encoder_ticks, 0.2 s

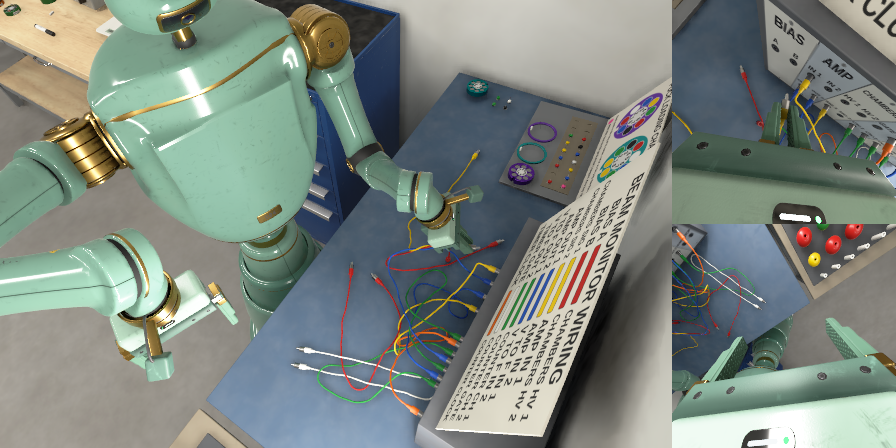R joints 120 48 -100 109 -109 115 -159, 419 -223 406, 0 0 -100, 0 -100 0, 110. L joints 14 7 -8 118 30 -135 -84, 445 310 164, 37 41 -83, 73 -68 -1, 11. Torso joints 430. Base. Camera 749 -115 993, -52 23 -82, 55 83 -11
3408,2599,906,3285,812,3351,244,110,2202,2128,1956,3385,2393,516,1094,11,430,0,0,2048

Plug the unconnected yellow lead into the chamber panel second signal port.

3408,2599,907,3285,812,3351,244,110,2230,2155,1878,3341,2401,592,1056,0,430,0,0,2048
